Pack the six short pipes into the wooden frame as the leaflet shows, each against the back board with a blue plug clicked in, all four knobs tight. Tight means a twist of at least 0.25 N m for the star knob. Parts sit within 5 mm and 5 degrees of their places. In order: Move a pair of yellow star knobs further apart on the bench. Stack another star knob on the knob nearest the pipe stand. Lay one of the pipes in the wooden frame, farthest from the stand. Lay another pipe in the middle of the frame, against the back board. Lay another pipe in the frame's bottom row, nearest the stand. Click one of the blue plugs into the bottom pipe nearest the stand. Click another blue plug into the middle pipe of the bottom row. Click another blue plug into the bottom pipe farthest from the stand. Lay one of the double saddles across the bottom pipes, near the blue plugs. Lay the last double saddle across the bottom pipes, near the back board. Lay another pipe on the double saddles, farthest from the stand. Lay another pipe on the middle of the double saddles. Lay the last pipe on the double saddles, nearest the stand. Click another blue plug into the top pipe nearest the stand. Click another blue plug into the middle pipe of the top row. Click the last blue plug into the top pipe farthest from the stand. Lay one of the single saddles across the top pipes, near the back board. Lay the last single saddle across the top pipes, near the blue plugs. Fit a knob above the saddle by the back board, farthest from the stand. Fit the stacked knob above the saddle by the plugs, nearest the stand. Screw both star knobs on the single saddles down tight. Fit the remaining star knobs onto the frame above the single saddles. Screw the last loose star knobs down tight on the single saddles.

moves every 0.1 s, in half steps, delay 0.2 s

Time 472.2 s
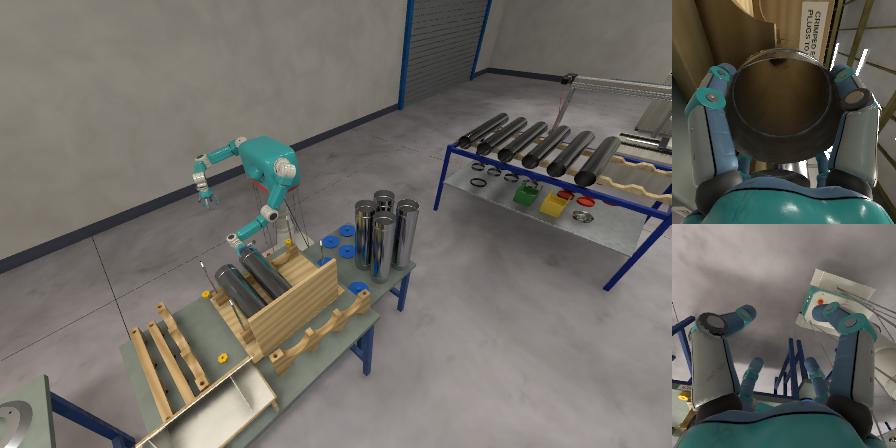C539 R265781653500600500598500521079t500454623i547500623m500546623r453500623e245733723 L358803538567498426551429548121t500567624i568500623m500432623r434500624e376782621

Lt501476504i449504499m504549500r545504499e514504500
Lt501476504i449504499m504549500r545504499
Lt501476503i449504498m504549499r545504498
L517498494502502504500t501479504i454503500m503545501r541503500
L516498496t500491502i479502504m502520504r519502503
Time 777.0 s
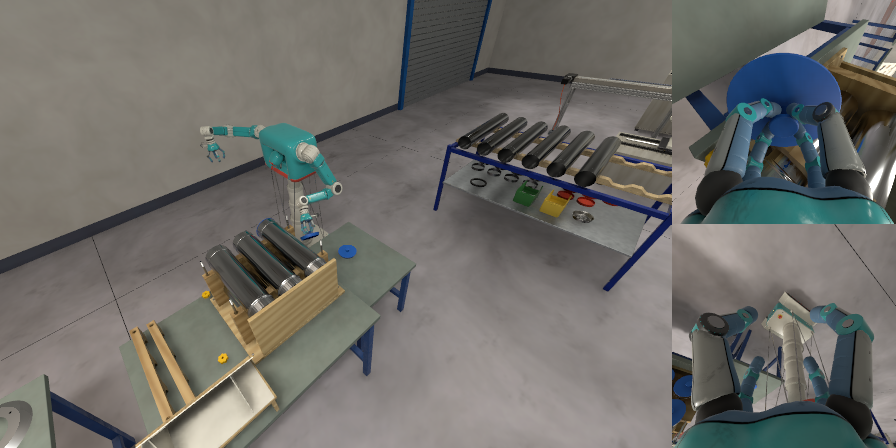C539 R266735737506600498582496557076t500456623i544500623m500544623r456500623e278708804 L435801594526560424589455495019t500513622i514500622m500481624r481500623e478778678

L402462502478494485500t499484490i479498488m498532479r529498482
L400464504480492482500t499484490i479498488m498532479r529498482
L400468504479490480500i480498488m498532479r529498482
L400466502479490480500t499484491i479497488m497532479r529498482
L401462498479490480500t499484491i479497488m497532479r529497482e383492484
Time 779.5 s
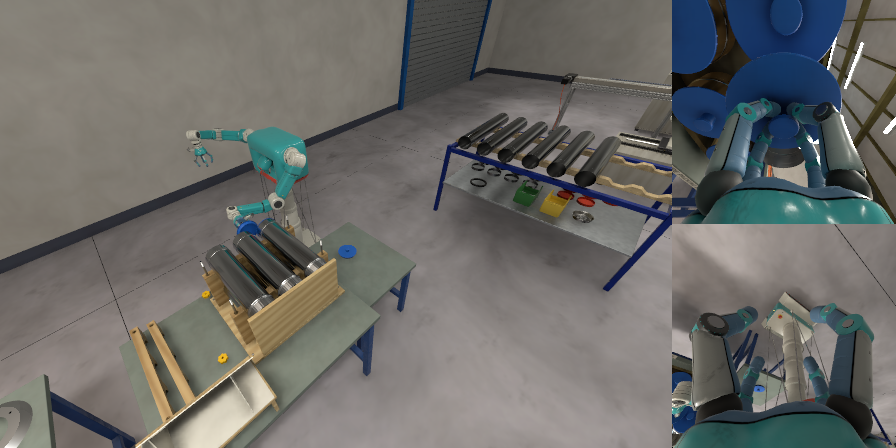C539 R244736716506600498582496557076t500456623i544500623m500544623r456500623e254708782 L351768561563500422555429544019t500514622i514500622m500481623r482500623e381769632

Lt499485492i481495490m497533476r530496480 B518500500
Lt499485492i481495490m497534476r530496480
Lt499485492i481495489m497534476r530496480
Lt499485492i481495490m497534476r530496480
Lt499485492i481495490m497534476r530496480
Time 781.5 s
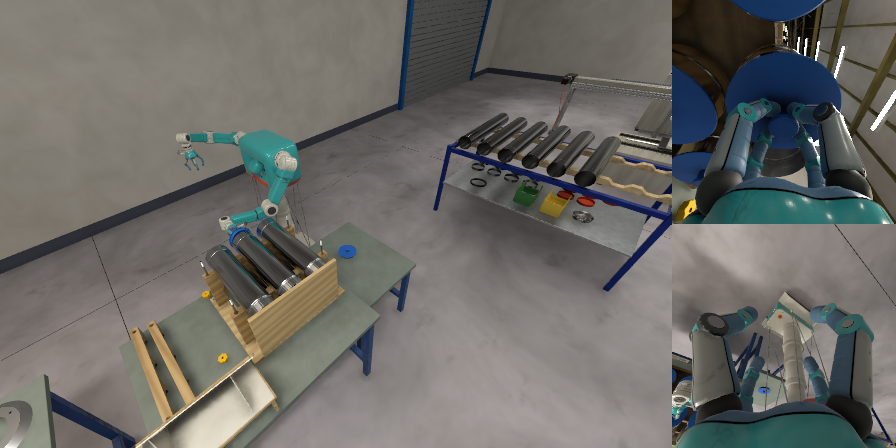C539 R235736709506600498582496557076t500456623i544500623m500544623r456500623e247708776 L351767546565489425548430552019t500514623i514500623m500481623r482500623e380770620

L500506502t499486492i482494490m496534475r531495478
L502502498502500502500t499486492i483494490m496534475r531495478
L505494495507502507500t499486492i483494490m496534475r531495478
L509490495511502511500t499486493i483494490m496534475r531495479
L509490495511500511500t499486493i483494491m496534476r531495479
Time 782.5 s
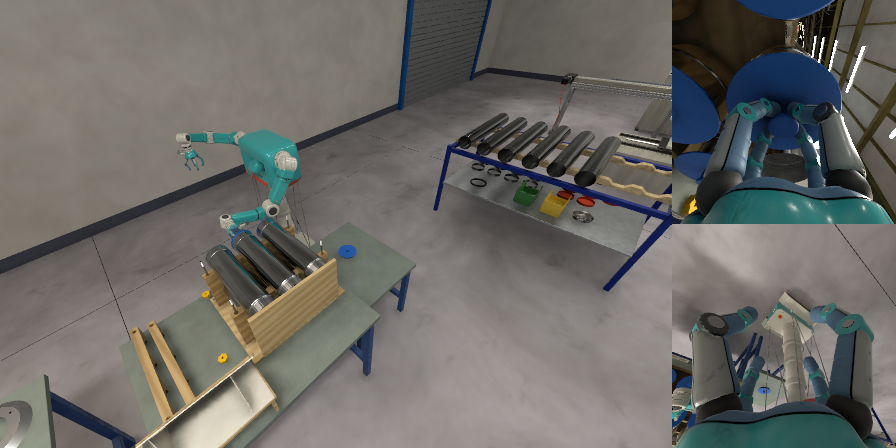C539 R235736709506600498582496557076t500456623i544500623m500544623r456500623e247708776 L354767543565500424553429545019t500514623i515500623m500481623r482500623e381771620

L523494477t499484491i479494488m496535474r534495476
L525496477t500478485i470500477m500535476r533500477
L525496477498498500500t500476483i467500474m500537472r535500474
hold
Li468500475
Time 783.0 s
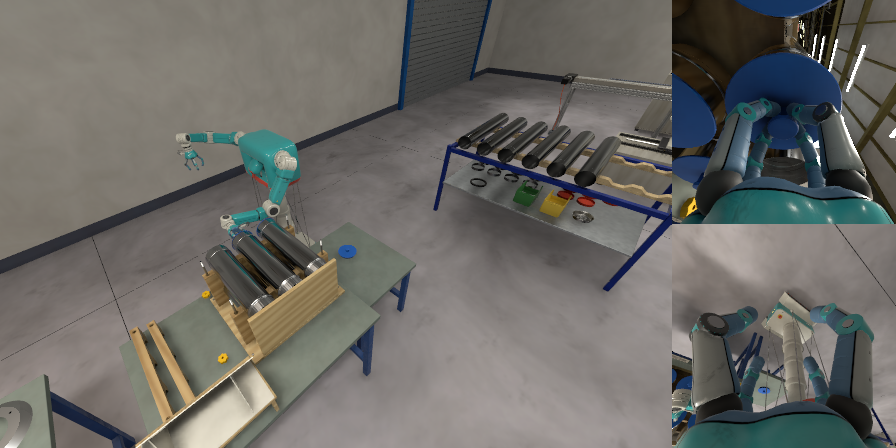C539 R235736709506600498582496557076t500456623i544500623m500544623r456500623e247708776 L355767542565501424554429545018t500513622i514500622m500481623r482500622e382771620

Lt500478485i469500477m500536475r534500476
L520496481t500489494i483500491m500520491r518500491
L515498488500498500500t500501500i499500500m500501500r501500500
L509498493t500502500i501500500m500499500r499500500
L504496500t500503500i503500500m500498500r498500500
L500496502500500500500t500503500i503500500m500497500r497500500
L497496504t500510501i510500500m500492500r491500500
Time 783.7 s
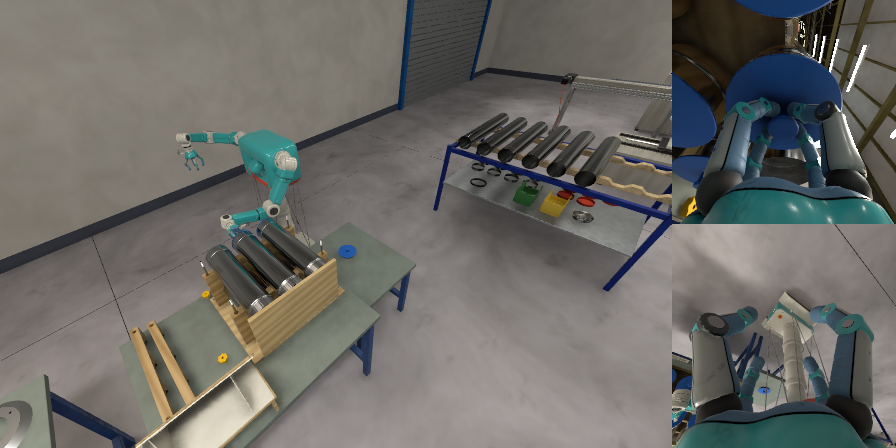C539 R235736709506600498582496557076t500456623i544500623m500544623r456500623e247708776 L355767542565501424554429545023t500515622i516500622m500478623r480500623e382771620

L490498513t500518501i520500500m500482499r483500500
L483498522t500525501i526500500m500477499r477500500
L477498527m500484499r483500500
L477498527i511500500m500492500
L489504528500506502500t500504500
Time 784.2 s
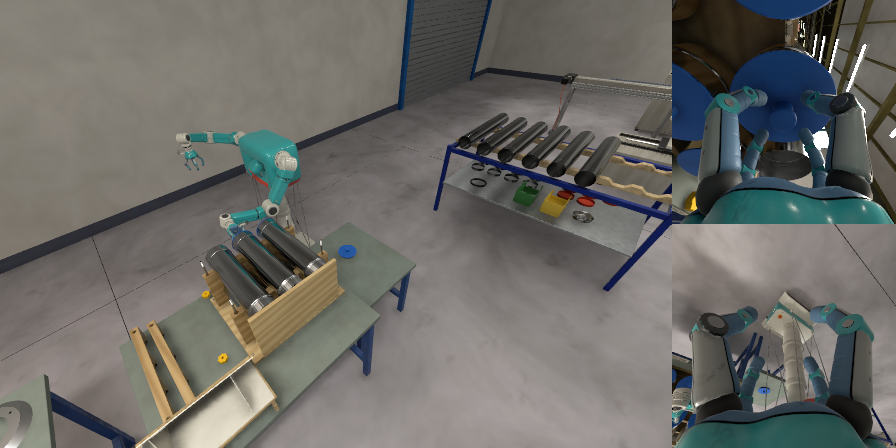C539 R235736709506600498582496557076t500456623i544500623m500544623r456500623e247708776 L351767546564501424554429545068t500540623i540500623m500458623r459500623e380770622

L508516529504514503500
L517534526509522509500t500501500
L515550520514526512500
L510560517516526514500
L508566515518526516500
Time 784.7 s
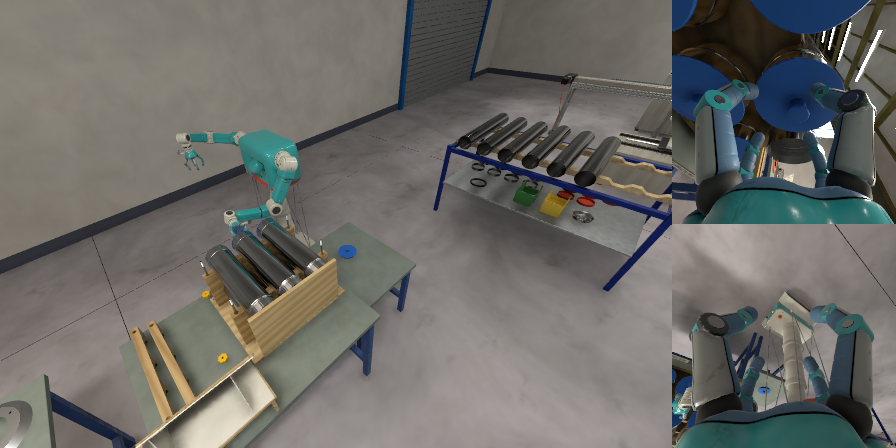C539 R236736709506600498582496557076t500456623i544500623m500544623r456500623e247708776 L352777553550512414566430528075t500544623i543500623m500456623r456500623e387777632

L508568517520526518500
L510566519522524517500
L511566523522524515500
L512564529524522515500
L512562535524520517500
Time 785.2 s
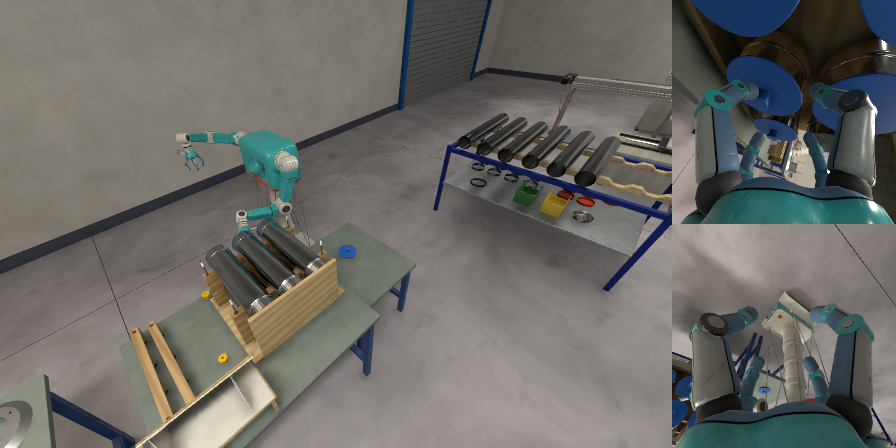C539 R235736709506600498582496557076t500456623i544500623m500544623r456500623e247708776 L353795557527534410579438500075t500544623i544500623m500456623r456500623e400782642

L511562541526520517500
L514562547528518515500
L517560552528516517500
L521558558528514517500
L526556563530510514500
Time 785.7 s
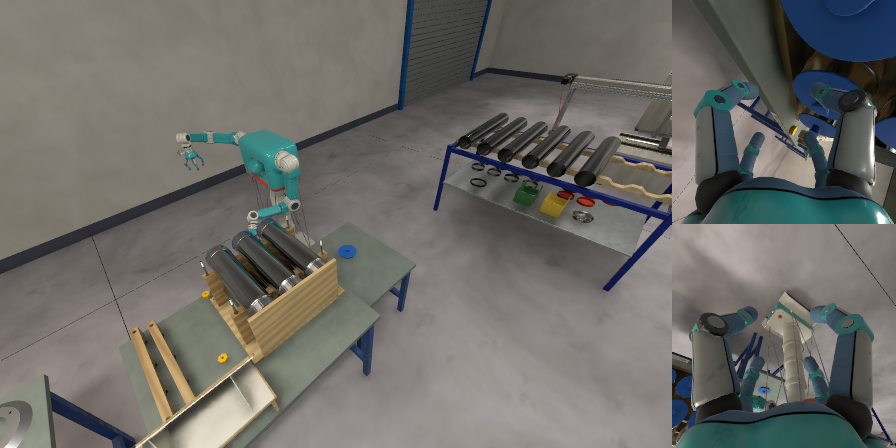C539 R235736709506600498582496557076t500456623i544500623m500544623r456500623e247708776 L356814570504559420585455471075t500544623i544500623m500456623r456500623e413783654

L533554568532508512500
L537552574534506512500
L546550575533504510500
L551548572531500508500
L557544569531498506500
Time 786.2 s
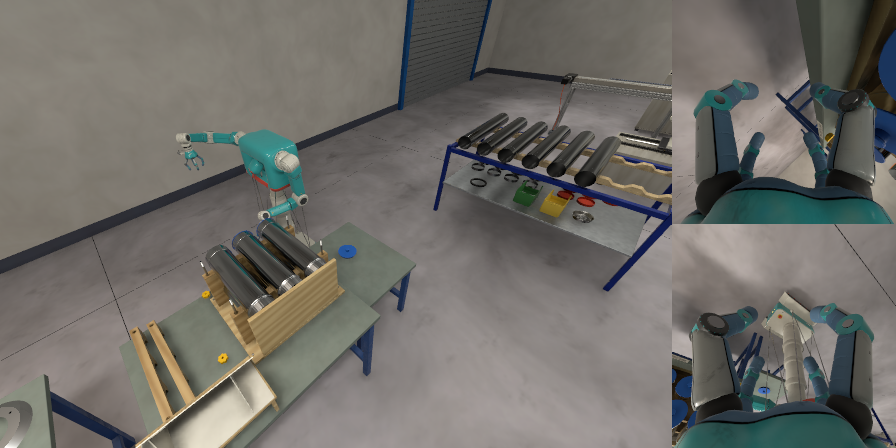C539 R236736709506600498582496557076t500456623i544500623m500544623r456500623e247708776 L365830590491581442587477455075t500544623i544500623m500456623r456500623e427781666

L563540567531498506500
L570538564529496504500
L574536561526494501500
L580534557526494499500
L583532552526492499500e547474522
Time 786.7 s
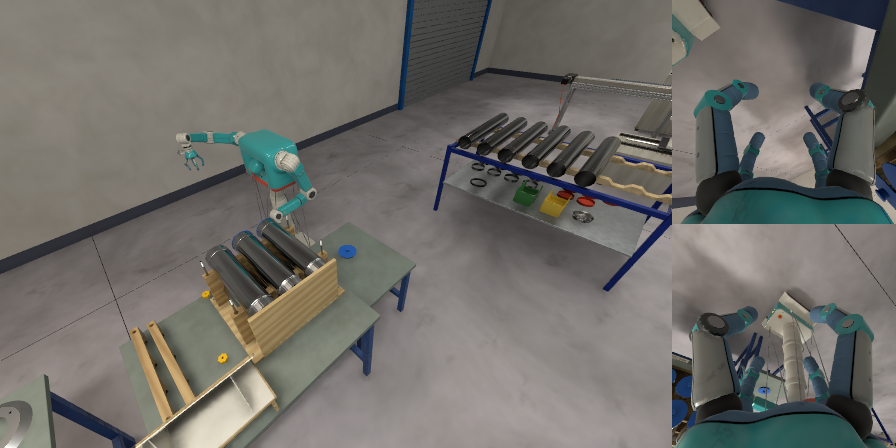C539 R236735709506600498582496557076t500456623i544500623m500544623r456500623e247708776 L385843611489594468589495455075t500544623i544500623m500456623r456500623e441775675

L586528546524492497500e545474519
L592524539522492497500e548474510
L596522526522490495500e550474500
L599518516519490494500e549476492
L601514504517490494500e549478486
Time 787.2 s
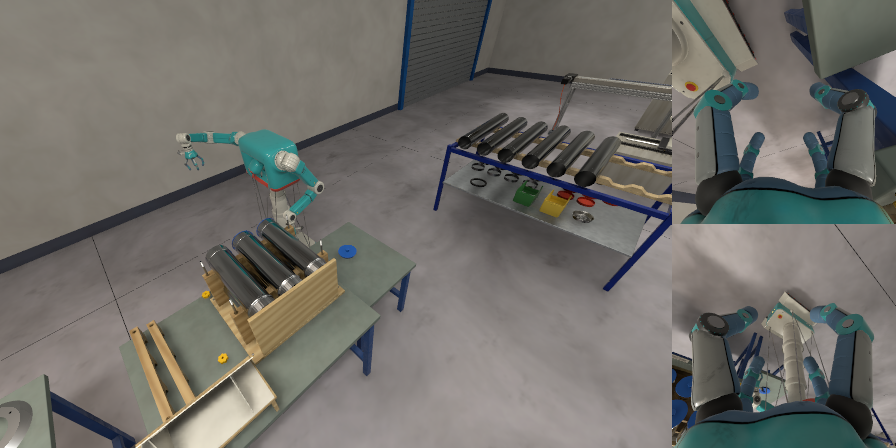C539 R236735709506600498582496557076t500456623i544500623m500544623r456500623e247708776 L408850621493599487592501462075t500544623i544500623m500456623r456500623e455768678

L602510493518490496500e548478478
L603504485516490496500e545478474
L602500479511490495500
L602496475509490495500
L599490472508490497500
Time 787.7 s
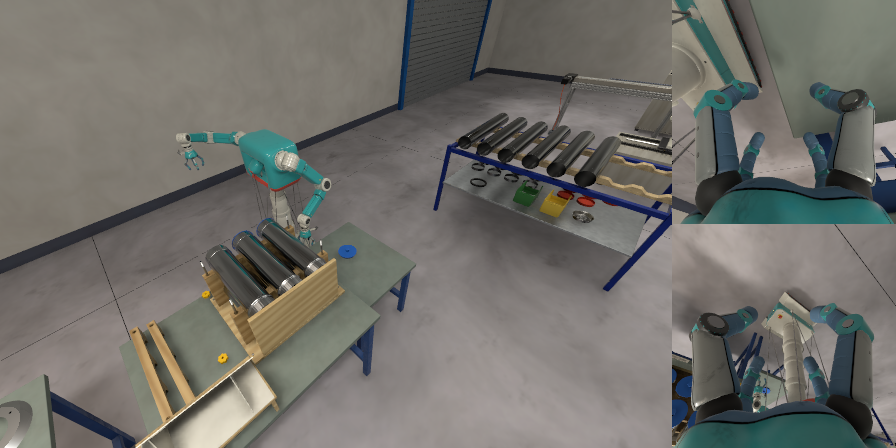C539 R236735709506600498582496557076t500456623i544500623m500544623r456500623e247708776 L437852620499600501596501472075t500544623i544500623m500456623r456500623e468761673

L599486472506490497500e537474475
L599484474506490497500e532474478
L600482476504490498500e532472480
L602482475500490498500e530472482
L602484479498490498500e526472485
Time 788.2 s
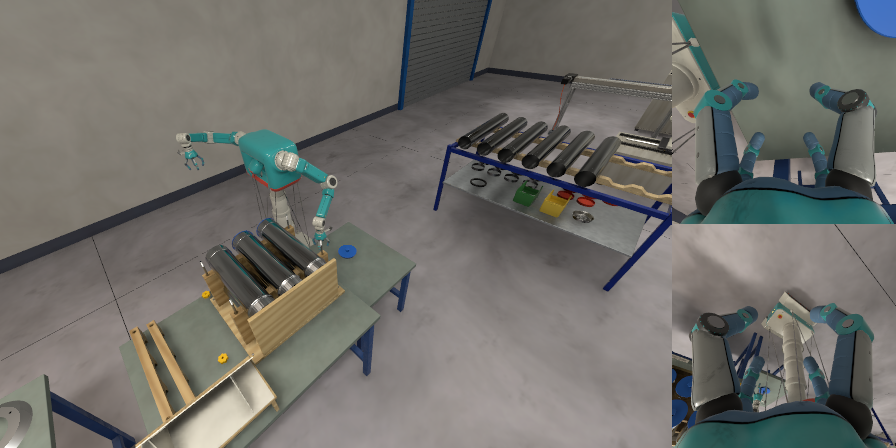C539 R236735709506600498582496557076t500456623i544500623m500544623r456500623e247708776 L465849612501600507598500481075t500544623i544500623m500456623r456500623e479754666

L603484483498490500500e522474485
L603488487496490500500
L603494489494490501500
L596496494492490501500
L582498498492492499500
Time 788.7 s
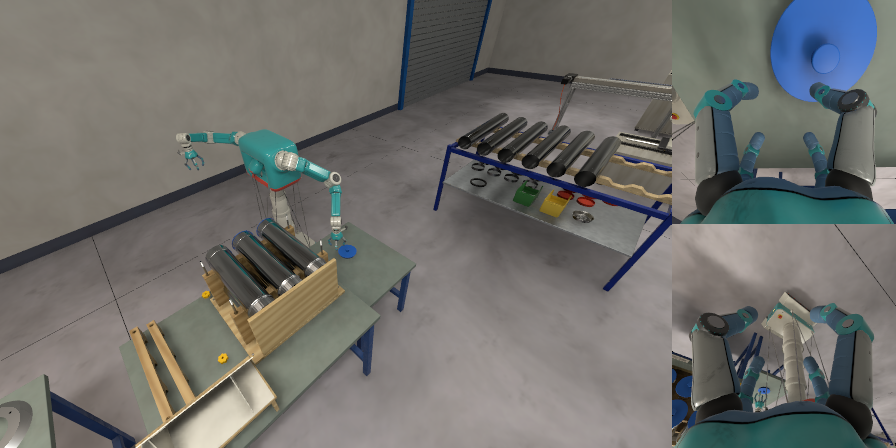C539 R236735709506600498582496557076t500456623i544500623m500544623r456500623e247708776 L496846608500600503600500492075t500544623i544500623m500456623r456500623e485747661

L555498501494494499500
hold
L502498500
L500498500
Lt500499500i499500500m500501500r501500500
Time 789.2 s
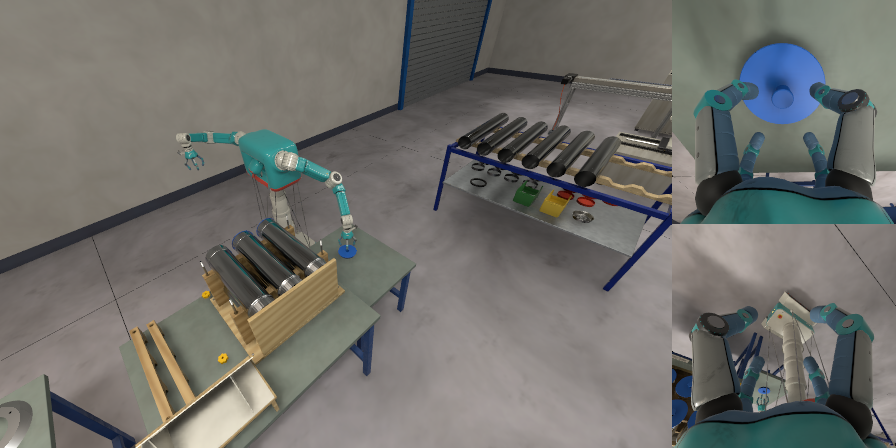C539 R236735709506600498582496557076t500456623i544500623m500544623r456500623e247708776 L506846608500600500600500496075t500544623i544500623m500456623r456500623e485746660

L500516502t500491500i491500500m500509500r509500500
L499544504t500488500i488500500m500512500r512500500
L497560504t500488500i488500500m500512500r512500500
L498558502t500487500i488500500m500512500r512500500
L500538502t500487500i489500500m500512500r512500500
L500514502t500487500i489500500m500512500r512500500
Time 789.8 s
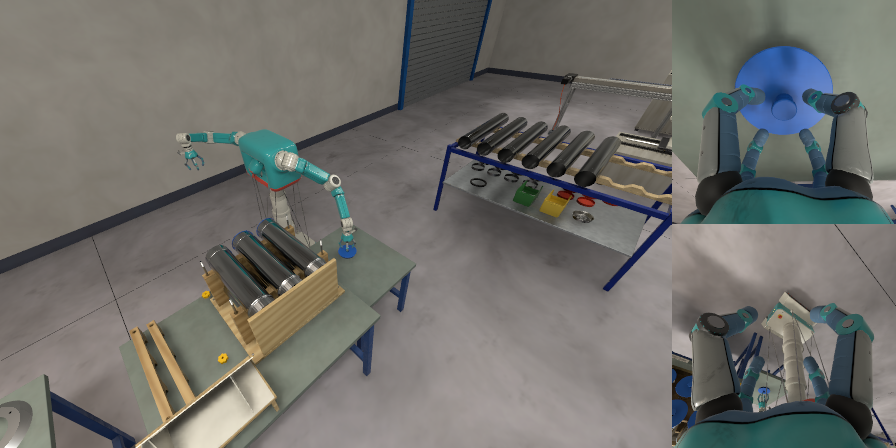C539 R236735709506600498582496557076t500456623i544500623m500544623r456500623e247708776 L505858608500600500600500496048t500530623i531500623m500468623r468500623e481754655

Lt500487500i488500500m500513500r512500500
L500498500t500494500i488500500m500512500r512500500
Lt500494500i495500500m500506500r506500500
Lt500499499i495500500m500501499r500500499
Lt500491495i491500495m500512494r512500494
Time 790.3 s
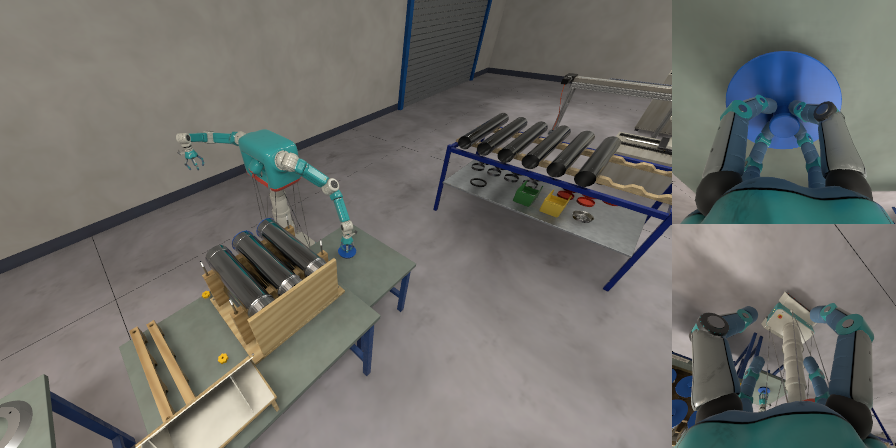C539 R236735709506600498582496557076t500456623i544500623m500544623r456500623e247708776 L505860609500600500600500496022t500517624i517500624m500481625r481500625e480755653

Lt500482490i478500487m500525485r525500486
Lt500476485i470500478m500534477r534500477
Lt500481489i476500485m500529483r529500483
Lt500481489i476500485m500530482r529500482
hold
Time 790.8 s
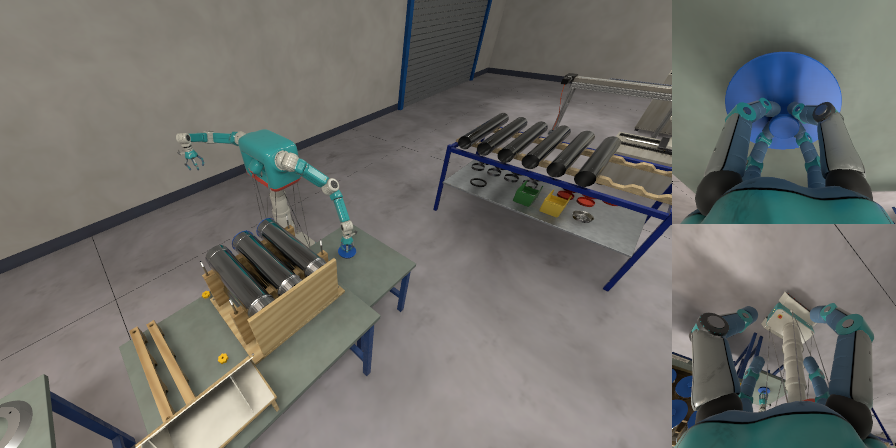C539 R236735709506600498582496557076t500456623i544500623m500544623r456500623e247708776 L505860609500600500600500496019t500514623i515500622m500482624r482500623e480755653

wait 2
L496468499
L485436496500502496500
L465422490495506491500e525456555
L440420485492510485500e515464557
L425424483490510481500t500480488i475499483m499531480r531500480e504474552
L419430482487510479500t500477486i472499480m499534477r534499477e496488545
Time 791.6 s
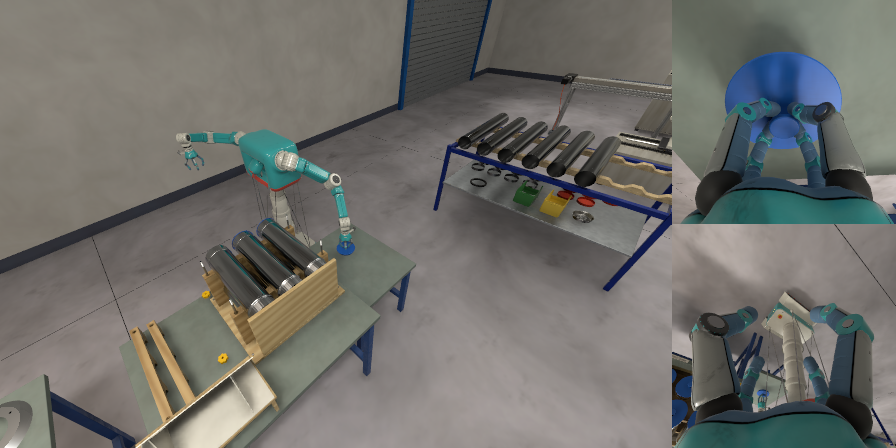C539 R236736709506600498582496557076t500456623i544500623m500544623r456500623e247708776 L500847607505600497600495493019t500514623i514500622m500482624r482500623e485746664

L415434484485510478500t500475483i469499477m499537473r536499473e485504540
L414436487483508476500t500474482i468499475m499538471r538499471
L412438487481506476500i468499475m499538471
L412442487481506476500m499538471
L412442487483506474500i468499476m499538472r537499472
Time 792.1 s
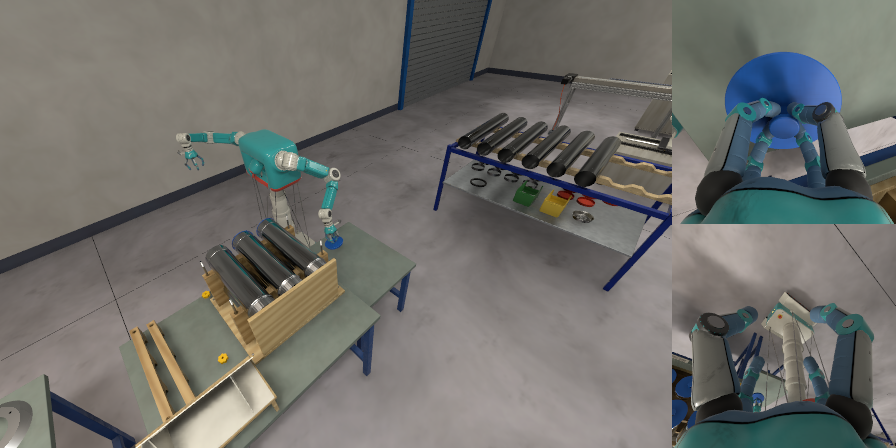C539 R236735709506600498582496557076t500456623i544500623m500544623r456500623e247708776 L477828602526595483595471486018t500514623i514500622m500482623r482500623e480748675

L412442489483504474500i468499476m499538472r537499472
L412442491481502478500i468499476m499538472r538499472
L414442491481502480500i468499476m499538472r538499472e452550488
L412444491482504482500t500476484i470499477m498539471r538499472e449552480
L410446491484504484500t499479486i471499478m498540470r538499471
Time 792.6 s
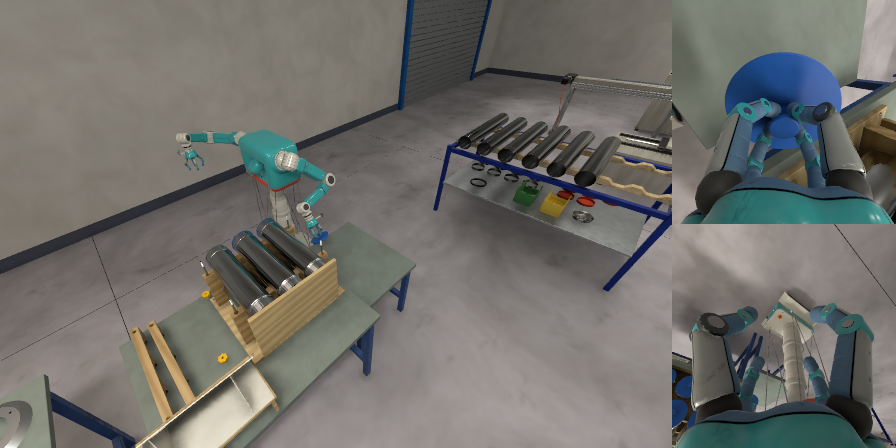C539 R236735709506600498582496557076t500456623i544500623m500544623r456500623e247708776 L451811598547581464584447490018t500511622i512500621m500480625r481500624e469760674

L410448491484506488500t499479486i472498478m498540470r538499471
L408454493487508494500t499482488i475498482m498537474r535498475e424550487
L407460495490510497500t499486493i481498489m497531481r529498482e397548517
L403464500490512503500t499487493i481497489m497531481r529497482e389536532
L401472500493516507500t499486492i481497488m497532479r531497480e396522535
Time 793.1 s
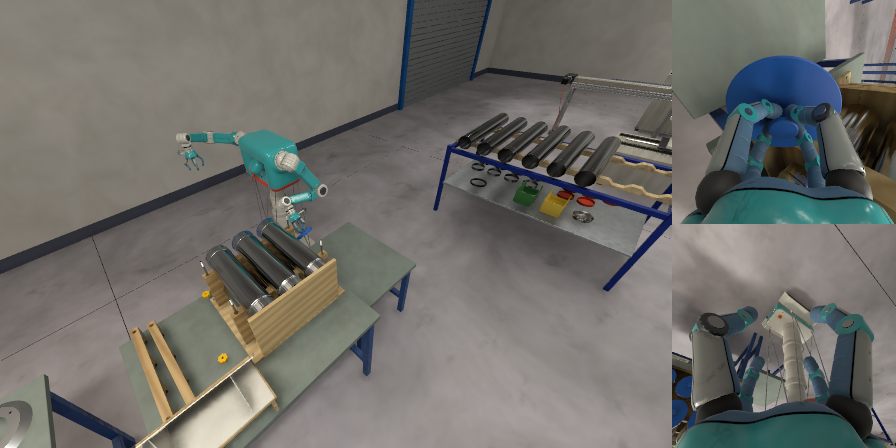C539 R236735709506600498582496557076t500456623i544500623m500544623r456500623e247708776 L425797595550571450578438492018t500512622i512500621m500480625r481500624e450774670

L401480500493518509500t499486492i481497488m497531480r531497480e419516516
L401486494493516509500t499487492i482497489m496530481r530497481e440516491
L400490486491516509500t499487493i483496490m496531481r529497482
L399494478489514507500t499488493i483496490m496532480r530496481
L402496470488510503500t499488494i483496490m496533479r530496481
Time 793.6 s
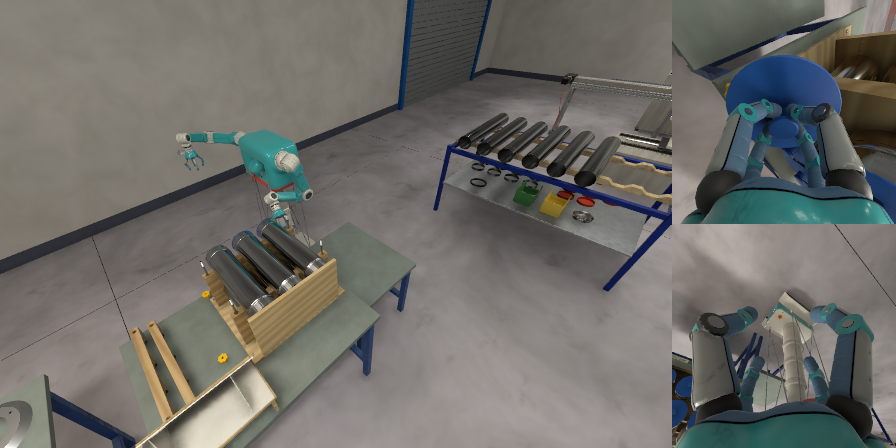C539 R236735709506600498582496557076t500456623i544500623m500544623r456500623e247708776 L399793594538570440581443485019t500512622i513500622m500480625r481500624e428779672

L405496461488508499500t499488494i484496491m496532480r530496481
L408496455486504498500t499488494i484496491m496532480r530496481
L409492449483500496500t499488493i484496490m496531480r530496481
L413486446481498494500t499487493i482495490m496532480r530496481
L420478439477496491500t499486492i481495488m496533478r532496479
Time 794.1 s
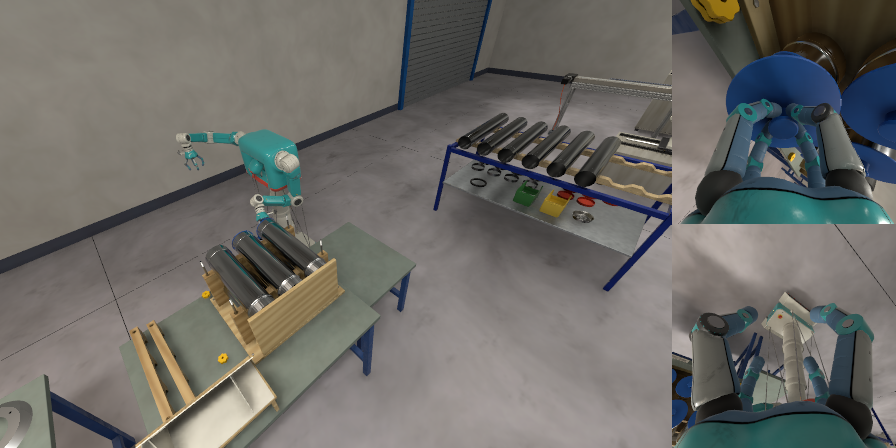C539 R236735709506600498582496557076t500456623i544500623m500544623r456500623e247708776 L372792584533562429580442487019t500512623i513500622m500480625r481500624e409782658

L428470436472494489500t499485491i480495487m496535475r534496476
L438462441470490488500t499485491i479495486m496536475r534496476
L447458448470488486500t499484491i478495486m496536474r535496476
L456456455472486485500t499484490i477495485m496537473r535496475
L465454460472486485500t499484490i477495485m496537472r535496474
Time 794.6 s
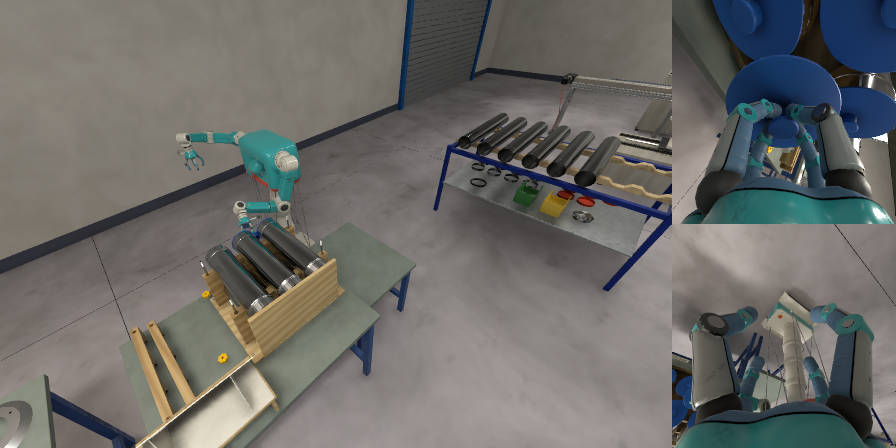C539 R235736709506600498582496557076t500456623i544500623m500544623r456500623e247708776 L350783565545535418572432511018t500512622i513500622m500480624r481500624e390779640

L473454465470486486500t499484490i478495485m496537472r535495474
L482454468472484485500t499484490i478495485m496538472r536495474
L484458472476486487500t499483490i477495485m496538471r536495473e460472471
L489466479480490488500t499483490i477495485m496539471r537495473e468478482
L495480491t499484490i477494485m496539470r537495472
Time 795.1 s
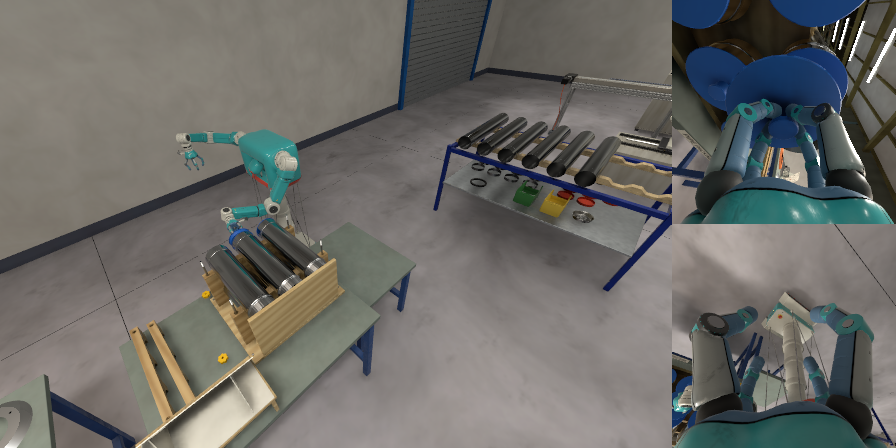C539 R235736709506600498582496557076t500456623i544500623m500544623r456500623e247708776 L343770555560506420559429539018t500512622i513500621m500480624r481500624e377771627

L500492498496498499500t499484490i477494485m495539470r537495472
Lt499484491i478494486m495538471r537495473
Lt498484491i478494486m495539471r537495473
Lt498484491i478494486m495539470r537495472 B501500500
L502496500t498484491i478494486m495539470r537495472 B509500500
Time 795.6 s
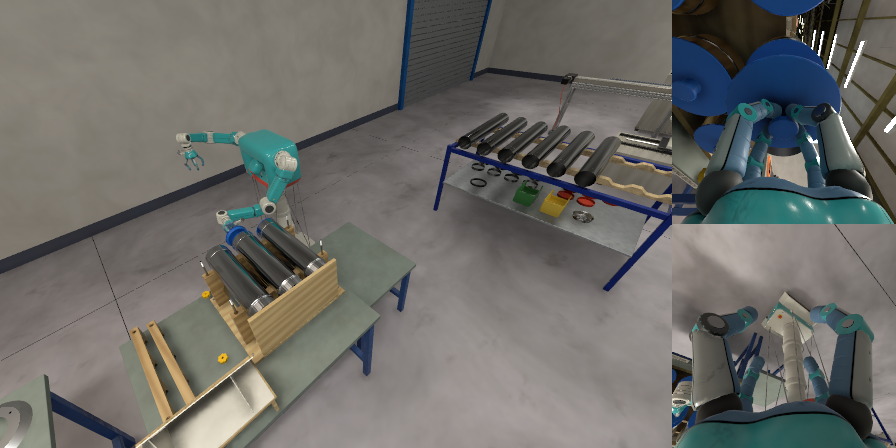C539 R235736709506600498582496557076t500456623i544500623m500544623r456500623e247708776 L343768554562500422555430544018t500512622i513500622m500480624r481500624e375769625

Lt498485491i479494487m495538471r536495473 B522500500
Lt498485491i479493487m495538471r536494473 B536500501
L496502497t498485492i479493488m495538471r536494473 B547500501
Lt498485492i480493488m495538471r536494473 B552500502
Lt498486492i480493488m495538471r536494473 B553500502
